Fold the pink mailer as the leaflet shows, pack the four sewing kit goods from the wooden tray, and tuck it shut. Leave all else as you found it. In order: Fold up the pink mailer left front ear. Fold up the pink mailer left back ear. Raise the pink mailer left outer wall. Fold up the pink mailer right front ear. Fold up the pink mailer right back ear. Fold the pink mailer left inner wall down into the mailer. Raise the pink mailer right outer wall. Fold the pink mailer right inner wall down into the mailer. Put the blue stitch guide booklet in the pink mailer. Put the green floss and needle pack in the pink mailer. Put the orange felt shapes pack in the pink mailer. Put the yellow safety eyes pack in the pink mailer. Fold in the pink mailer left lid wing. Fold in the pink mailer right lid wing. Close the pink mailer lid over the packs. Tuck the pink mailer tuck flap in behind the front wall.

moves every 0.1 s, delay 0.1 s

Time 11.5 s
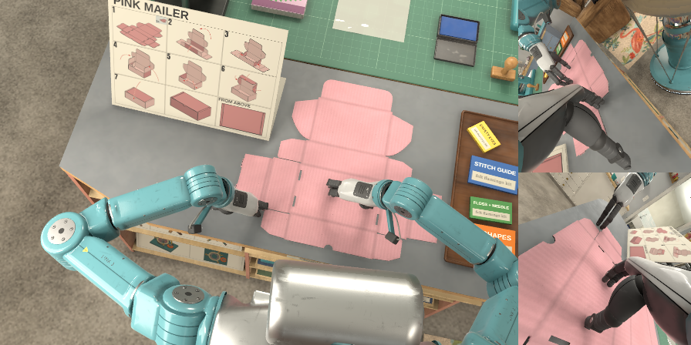C568 R557816360506598521408498539070t514503624i521588625m504588625e633783300 L488814352477595522403476505096t515512623i521394624m504394625e410769321

Ri500501500 L507502499
L506502500
L504504500500500497500m500498500
L501507500499500490500i501497499
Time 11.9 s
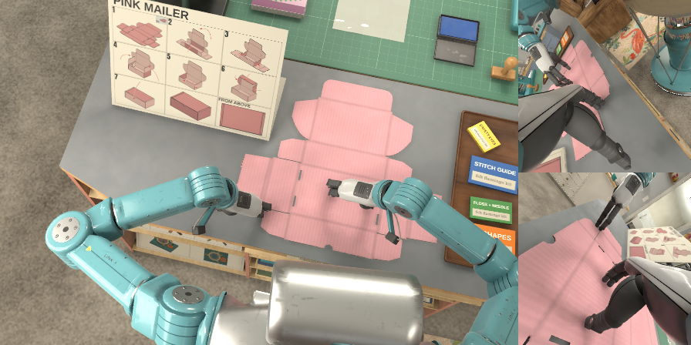C568 R557816360506598521408497539071t514503624i521588625m504589625e633783300 L490814352478595522403477505096t515512623i521397625m504397626e411770322

L498507500499500488500m500495499
L498505501499500490500i501494498m501493499
Rt502503501 L500501501499500492500i501494498
L501498501499500493500i501493498m501493499
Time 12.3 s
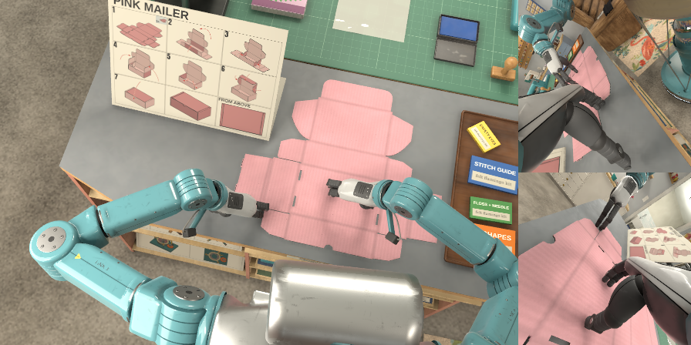C568 R557816360506598521408497539071t514503624i521588625m504589625e633783300 L490816351494598521400493505096t515512623i521398625m504394626e405765314

L502496500500501493500m500496499
L502495500500501492500i501492497m500499500
L504493500499500493500i501491497
L506491500499500494500i501490496
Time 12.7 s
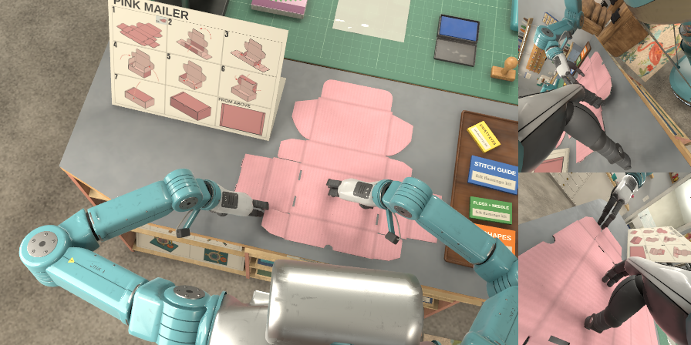C568 R557816360506598521408498539071t514503624i521588625m504589625e633783300 L490814351503598521400502505096t515512623i521398625m505392625e403762312

L508489499500500495500i501489496m499500500
L510488498i501488495
L512489498i501487495
L513491499i500491496m500501500
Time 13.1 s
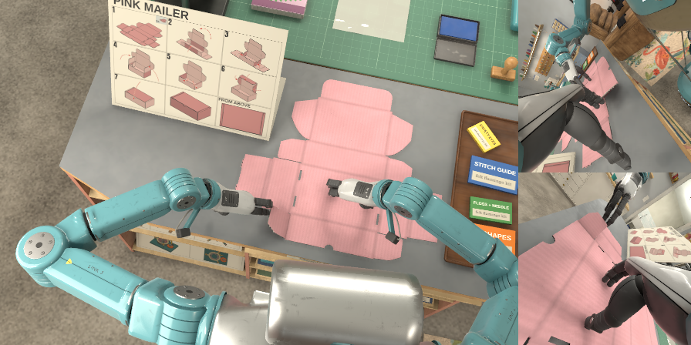C568 R557816360506598521408497539071t513503624i521588625m504589625e633783300 L493809351508598521400507505096t515512623i522391623m504393625e403761312

L517492498499500501500i500494497
L524495496500500503500i500496498
L530497494500500505500i500498499
L532498494500500508500i500498499
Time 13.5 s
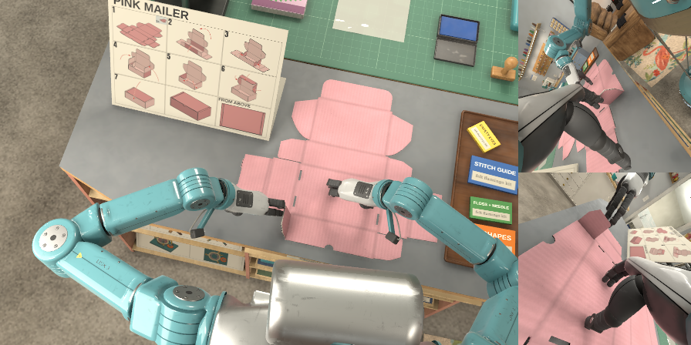C568 R557816360506598521408498539071t513503624i521588625m504589625e633783300 L501807349505598521400504505096t515512623i521390623m504393625e407767317

L532501494500500510500i500498499
L532506494501500512500i500499500
L528512495501500511500
L523517497500500508500i500499500
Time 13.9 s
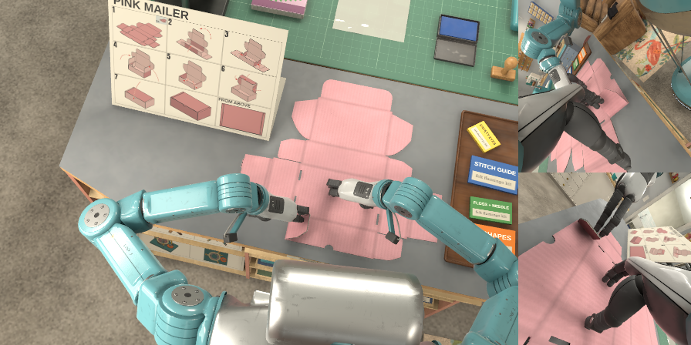C568 R557816360506598521408498539071t513503624i521589625m504589625e633783300 L514809346489597521401487505096t515512623i521391623m504393625e428780334

L515516498500500505500
L507509499i500501500
Li501501500
Li501500500
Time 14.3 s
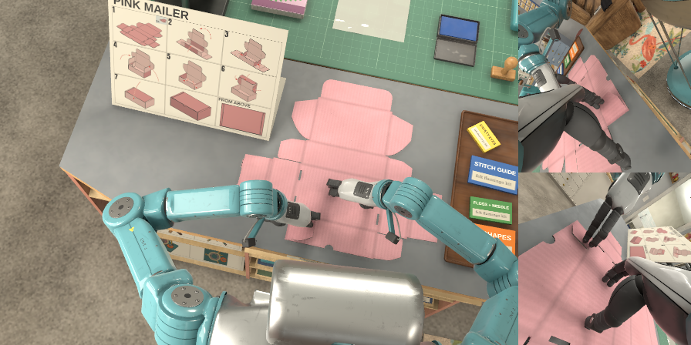C568 R557816360506598521408498539071t513503624i521588625m504589625e633783300 L518812345485596522402483505096t515512623i521395624m504394625e434783336

hold
L498500502m501499500
L490487503499501498500
L483471505500501495500
L477463508500500495500
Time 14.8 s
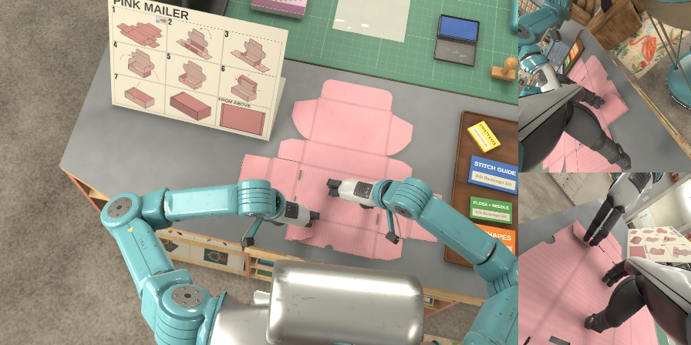C568 R557816360506598521408498539071t513503624i521589625m504589625e633783300 L516809345487597521401485506096t515512623i521395624m505394625e429780335

L475464511i500499500
L474477523499500501500
L474492535500500503500
L477504544500500505500
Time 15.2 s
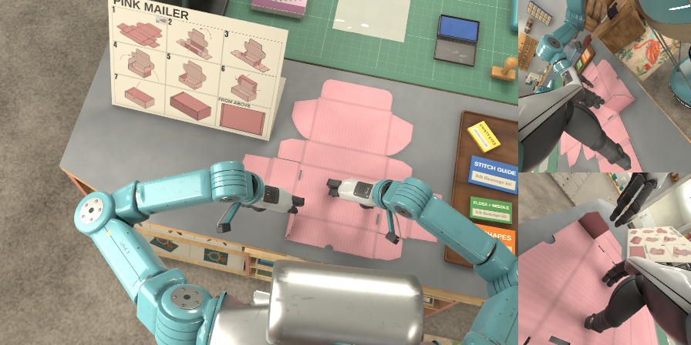C568 R557816360506598521408498539071t513503624i521589625m504589625e633783300 L507797350490597521401488506096t515512623i522394624m505393625e422772333

L481510547500500505500
L488514548500500505500
L494516548501500504500
L499517549501500504500
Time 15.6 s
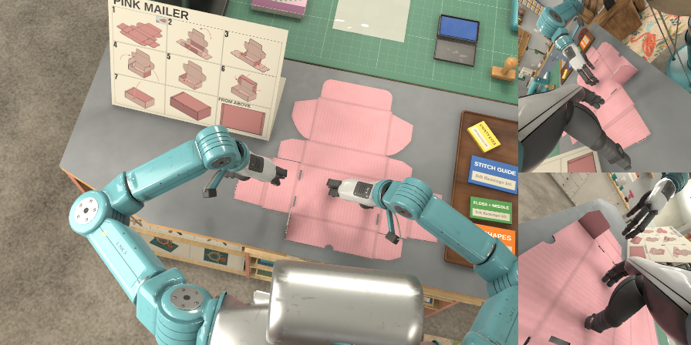C568 R557816360506598521408498539071t513503624i521589625m504589625e633783300 L498800369484596521402482506096t515512623i522394624m505393625e422771334

L500518549501500504500
L501519549501500503500
L502517546501500503500
L502511530
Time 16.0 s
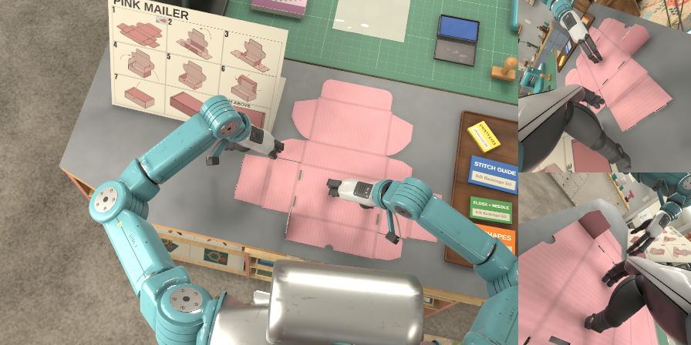C568 R557816360506598521408498539071t513503624i521589625m504589625e633783300 L497807389479596521403478506096t515512623i522394624m505393625e432773340

hold
hold
hold
L500502501
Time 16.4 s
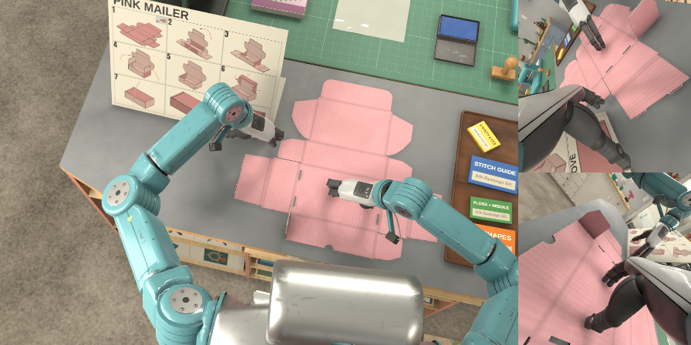C568 R557816360506598521408498539071t513503624i521589625m504589625e633783300 L498809396478595522403476506096t515512623i522394624m505393625e436773342

L500504501
L501508501500499500500
L502512501
L502514501
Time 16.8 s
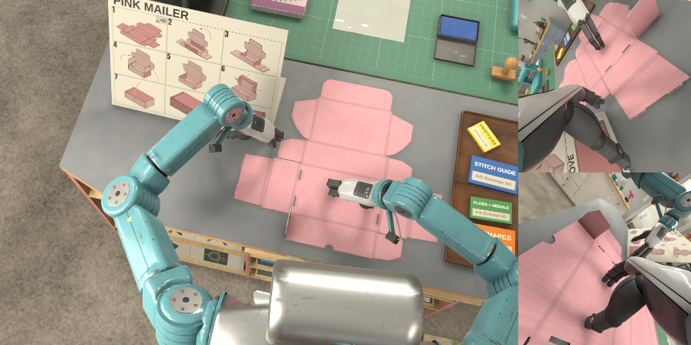C568 R557816360506598521408498539071t513503624i521589625m504589625e633783300 L498810396478595522403476505096t515512623i522394624m505393625e436773342

L503511500
L506506500
L508504499m499500500
L507504500
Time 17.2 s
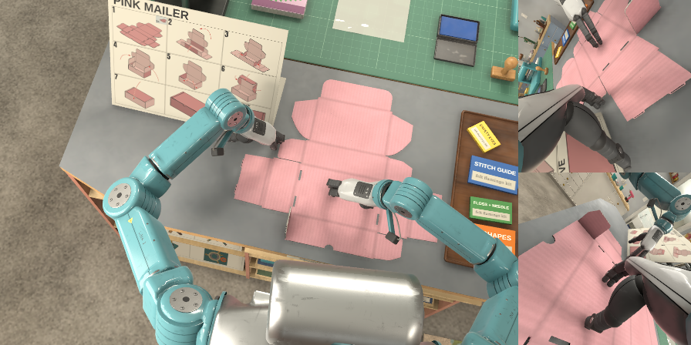C568 R557816360506598521408498539071t513503624i521588625m504589625e633783300 L499814396478595522403477505096t515512623i521395625m505394625e437775342

L504506500500500498500
L500508500499500491500i501497499
L498509500499500488500
L498506501499500490500i501495498
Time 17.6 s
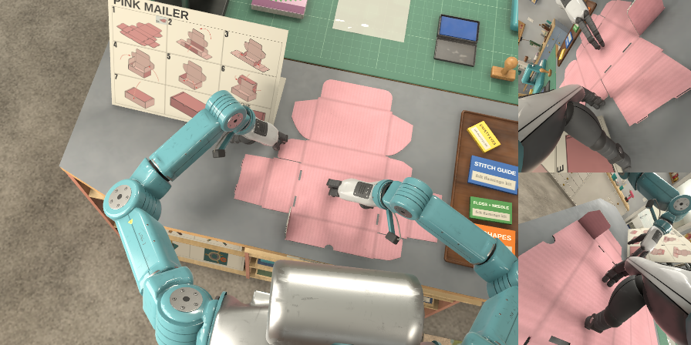C568 R557816360506598521408498539071t513503624i521588625m504589625e633783300 L500815396487597522401486505096t515512623i520398625m504394625e434777339

L499502501499500493500i501494498
L500499501500500494500
L501497501500500493500i501493498
L502495500500500492500e493499496
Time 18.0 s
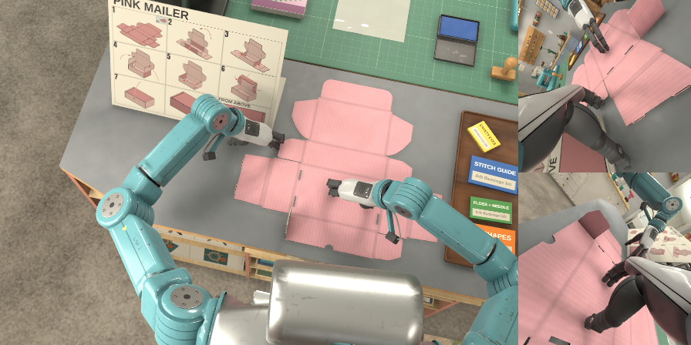C568 R557816360506598521408498539071t513503624i521588625m504589625e633783300 L500816396496598521400495504096t515512623i521397625m504394625e432779337

L503494500499500493500i501493497
L506491500499500494500i501492497
L508490499499500496500
L510488499i502490496
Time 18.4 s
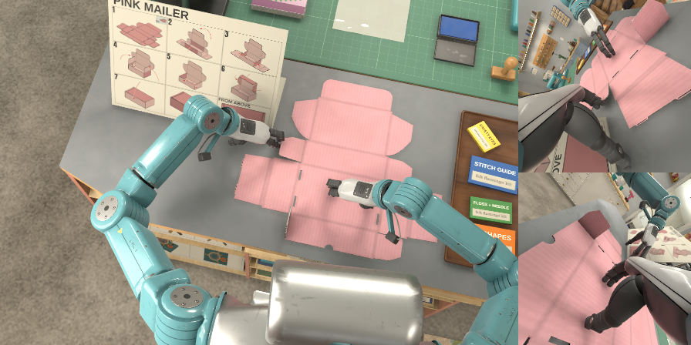C568 R557816360506598521408498539071t513502624i521588625m504589625e633783300 L500813395505598521400505504096t515512623i521398625m504394625e430778336

L512489498500501499500i502489495
L514491498
L518493497500500501500i501492497
L525495496500500502500
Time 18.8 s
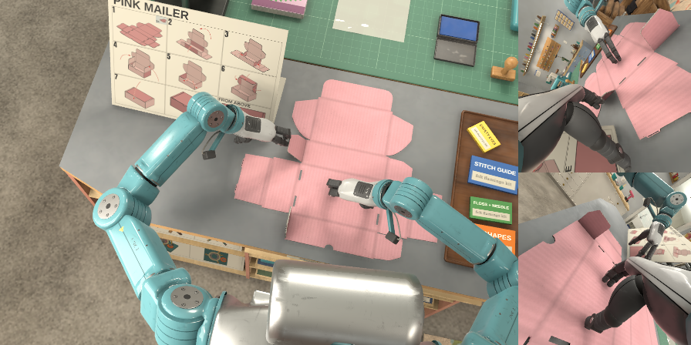C568 R557816360506598521408498539071t513503624i520589625m504589625e633783300 L505808395507598521400507505096t515512623i522393624m504394625e431778337

L530497495500500505500i500495498
L532499494500500508500i500498499
L533501494500500510500
L532505495501500512500i499501500
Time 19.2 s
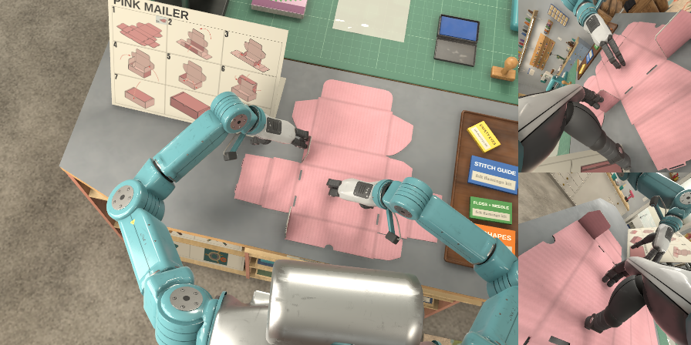C568 R557816360506598521408498539071t513503624i520588625m504589625e633783300 L517807392499598521400498505096t515512623i522389622m504394625e442777344

L528512496501500511500i499501500
L522518497500500508500i499502501
L514517498500500505500i500502501
L507510499
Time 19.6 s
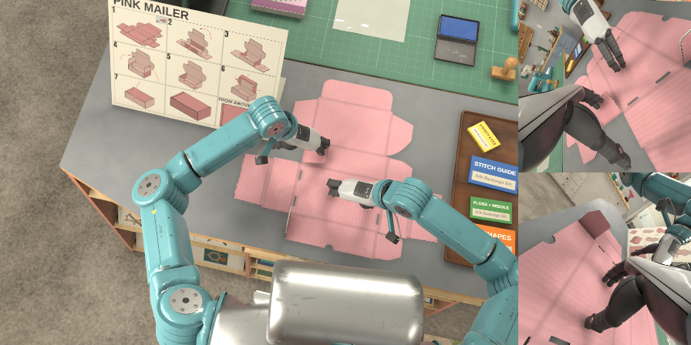C568 R557816360506598521408498539071t513503624i520589625m504589625e633783300 L527811390486597521401485504096t515512623i521391623m504394625e451776347

L502504500i500502500
Li501502500
Li501502500
L498501502i501504501
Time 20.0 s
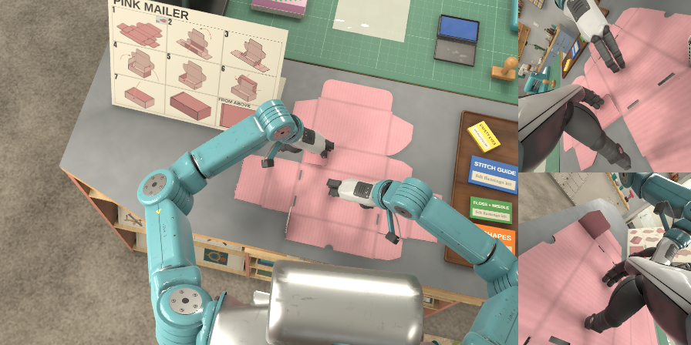C568 R557816360506598521408498539071t513503624i520589625m504589625e633783300 L528812389485596522401484504096t515512623i520394623m504394625e453777347

L489487503499500499500i501506502
L480470505499500496500i501508503
L472461506500500495500
L467464506i500497500
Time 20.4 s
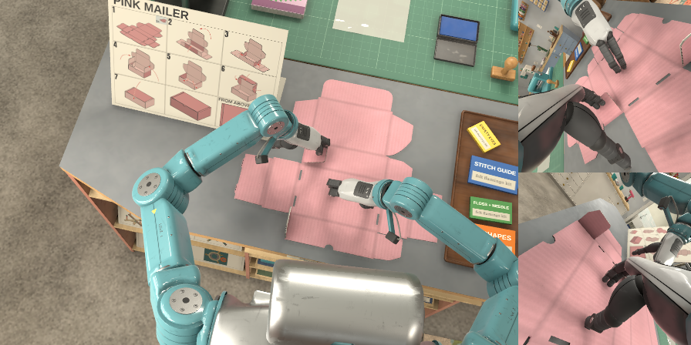C568 R557816360506598521408498539071t513503624i520589625m504589625e633783300 L523804390489597521401488504096t515512623i521400626m504394625e447773347

L459480502500500501500i500494499
L451497497500500504500i500494498
L447509493499500505500
L448514490499500505500e460495477
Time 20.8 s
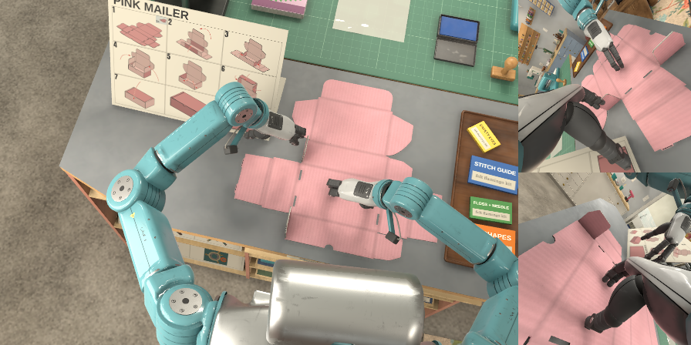C568 R557816360506598521408498539071t513503624i521589625m504589625e633783300 L505798390487597522401486504096t515512623i521397625m504394625e433771341

L451518486500500505500
L453521482500500505500
L454522479499500505500
L458521480499500505500
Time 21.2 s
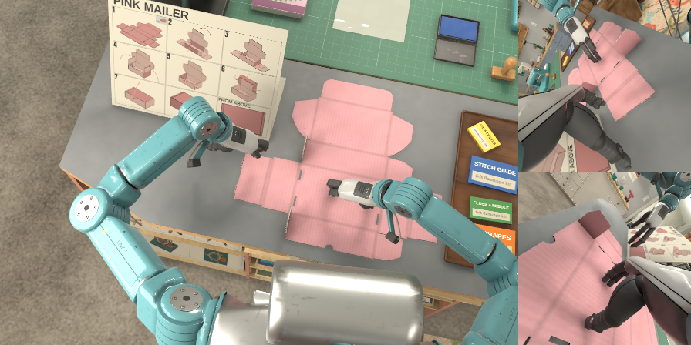C568 R557816360506598521408498539071t513503624i521589625m504589625e633782300 L486804384482596522402480504096t515512623i521398626m504394625e420769333

L474514487
hold
hold
hold
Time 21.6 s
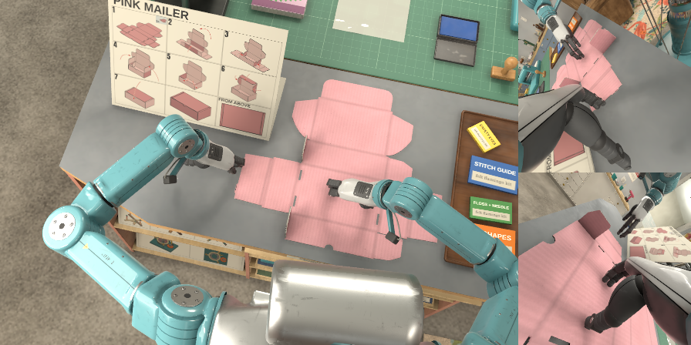C568 R557816360506598521408498539071t513503624i520589625m504589625e633782300 L474809378478595522403476505096t515512623i521399626m504394625e411766324

hold
L500501501
hold
L501506501
L502510502
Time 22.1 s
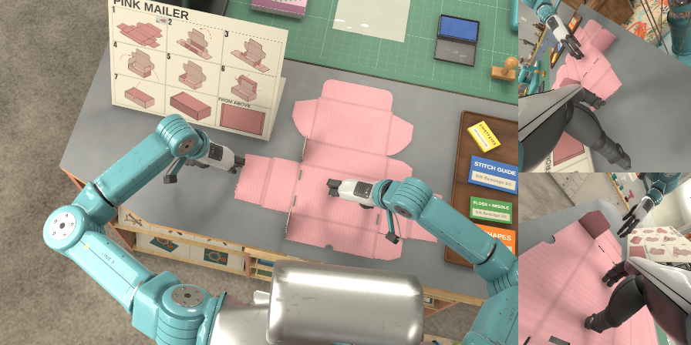C568 R557816360506598521408498539071t513503624i520589625m504589625e633782300 L474810378477595522403476505096t515512623i521399626m504394625e411767324

L503513502
L503512502
L504508501
L505504501
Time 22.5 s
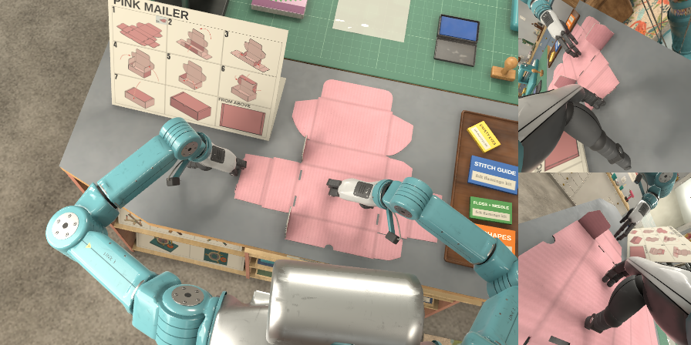C568 R557816360506598521408498539071t513503624i520589625m504589625e633782300 L475814378478595522403476505096t515512623i521399626m504394625e412768324

L506504500i500494498m501499500
L505504500500500500500i500492497
L502507500499500495500i501491497
L499509500499501489500i501491497
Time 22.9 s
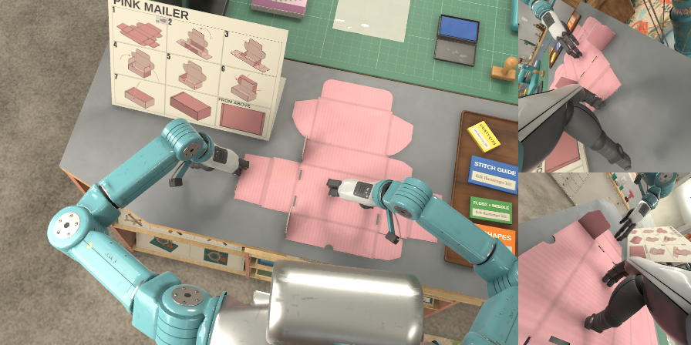C568 R557816360506598521408498539071t513503624i520588625m504589625e633782300 L477814378481596522402480504096t515512623i521400626m504396626e412769323

L498507500499501488500i501489496m500497499
L500504500499500491500i501488495
L502500500499500493500i502488495m500498499
L503497500500500493500i502487495m500498500
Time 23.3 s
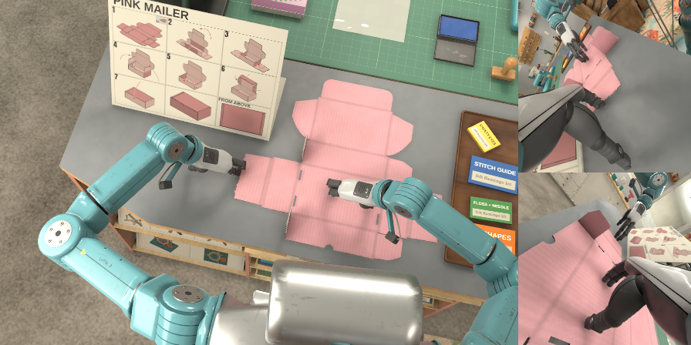C568 R557816360506598521408498539071t513502624i520588625m504589625e633783300 L476816378495598521400494505096t515512623i520399626m504394625e408768319

L503496500500500492500
L504495500499501490500i502485494
L505493500499501489500i502484494
L506492499499500488500i502483493
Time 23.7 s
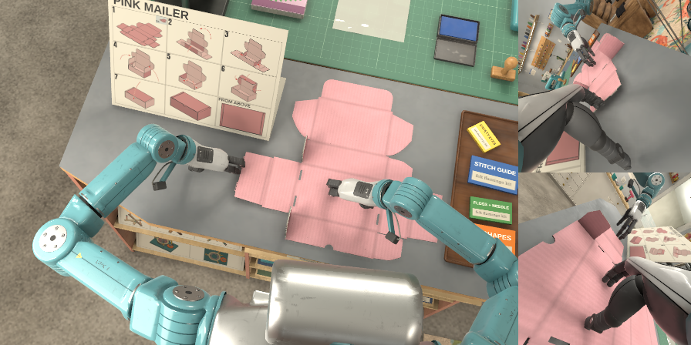C568 R557816360506598521408498539071t513502624i520588625m504589625e633783300 L476814378506598521400505505096t515512623i521399626m504394625e407767317

L507491498499500486500i502483493m500498500
L509490498499501485500i502483493
L512490498499501484500i502484493m500501500
L513488499499500484500
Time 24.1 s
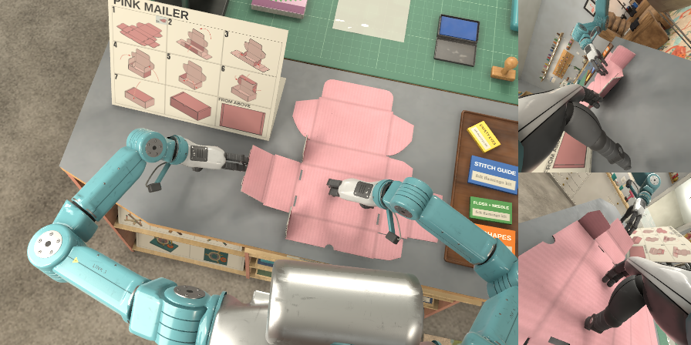C568 R557816360506598521408497539071t513502624i520588625m504589625e633783300 L480809377528594520404527505096t515512623i522384620m504392625e405767314

L515486498499500485500i501498499
L518484497499500487500i500501500m500501500
L522484496500500491500i500503501e501501502
L525485495500500494500i499504502
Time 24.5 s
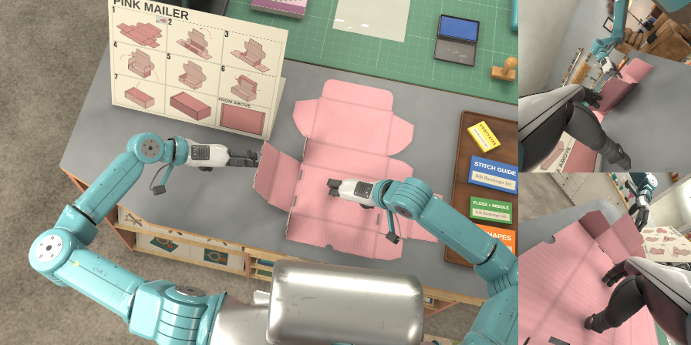C568 R557816360506598521408498539071t513502624i520588625m504589625e633783300 L487803376543588519410543504096t515512623i523385620m504393625e405769313

L526488495i500503501
L526491495499500498500i499505502
L527493495i500507503
L527493495500500498500i499509504
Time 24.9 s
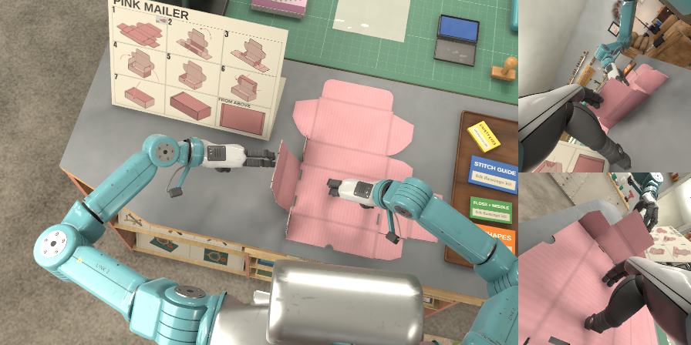C568 R557816360506598521408498539071t513502624i520588625m504589625e633783300 L497798373547586518412547504096t515512623i522391622m504394625e407770315

L527495495500500498500i500510503
L527498495500500498500i500506501
L528500495
L525501496500500499500i500496499
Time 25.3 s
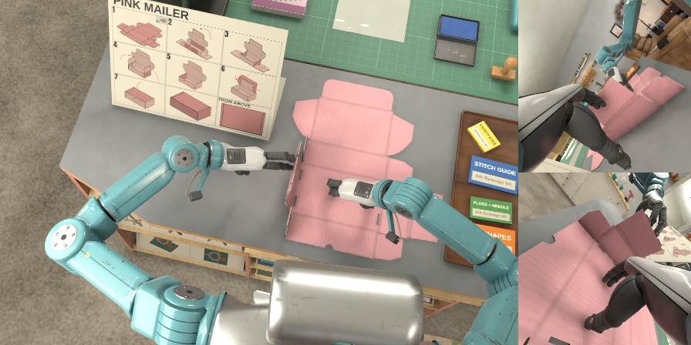C568 R557816360506598521408497539071t513502624i520588625m504589625e633783300 L509796371549585518413549504096t515512623i521402626m504394625e410773319

L516501498i500494499
Li500494499
L501501501i500496498
hold
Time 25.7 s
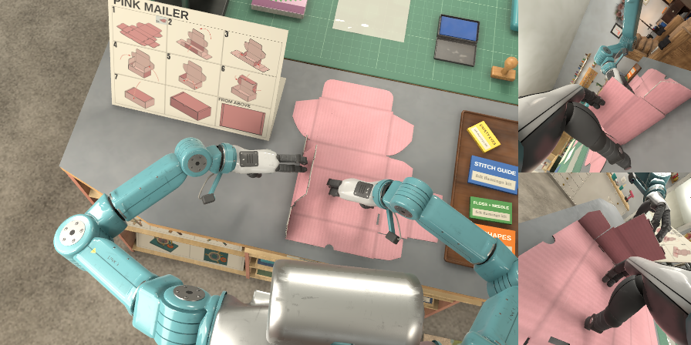C568 R557816360506598521408497539071t513502624i520588625m504589625e633783300 L514796370550585518413550504096t515512623i521397625m504394625e414776322

Li500499499
Li500503501
Li500505502
L500502501i500507503
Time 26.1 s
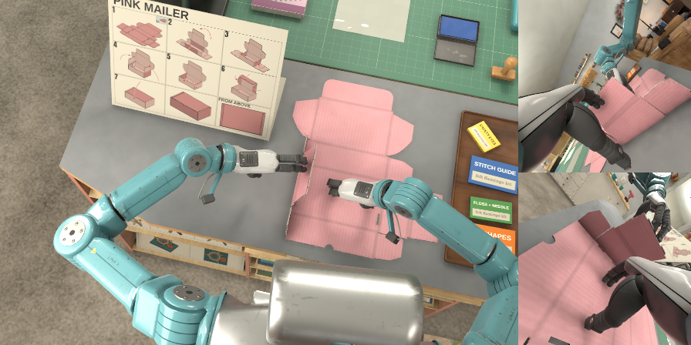C568 R557816360506598521408497539071t513502624i520588625m504589625e633783300 L514796370550585518414550504096t515512623i521397624m504394625e414776322

Li500506502
Li500505501
Li500501500
Li500494499
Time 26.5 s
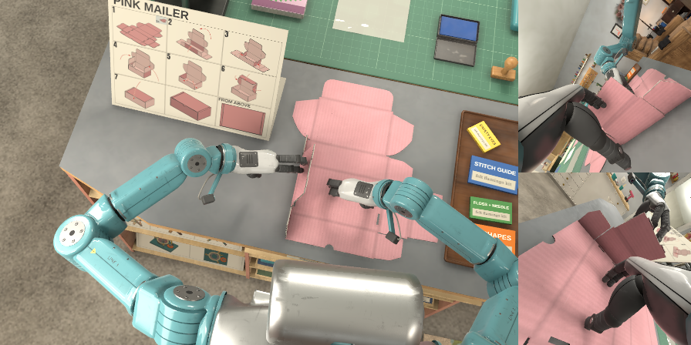C568 R557816360506598521408497539071t513502624i520588625m504589625e633783300 L514797369550585519414550504096t515512623i521405627m504394625e413776321

Li500491498
Rt502501501i501502501m500502500 L491500504500500501500t500495501i500503499m500506500
Rt502495501i501508501m500508501 L473498509500500503500t500489501i500509499m500511500e488486492
Rt502488500i501515500m500515501 L458499512500500505500t500487501i501509499m500512500e483480488
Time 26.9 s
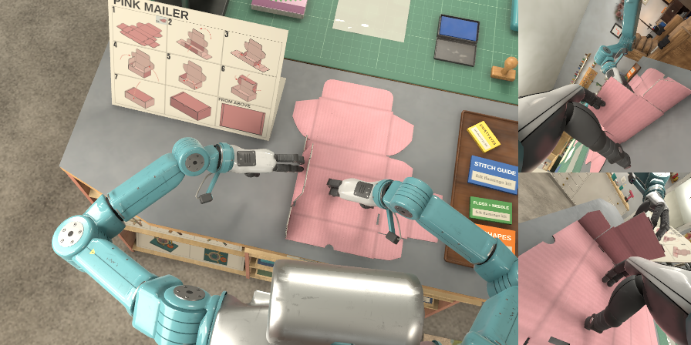C568 R557816360506598521408497539072t513502624i520588625m504590625e633783300 L511796370549585519413549504094t515509624i520403626m504397625e413775321

Rt502486498i501517498m500515499 L454502512500500507500t500489500i501502499m500511500
Rt503485497i500510498m500510499 L456500511500500510500t500495500i500502500m500505500
Rt505489497m500504499 L460491511500500513500t500498500i500503500m500501500
R503504499t506492498i500503499 L478482507500500513500t500493500i500506500m500502500
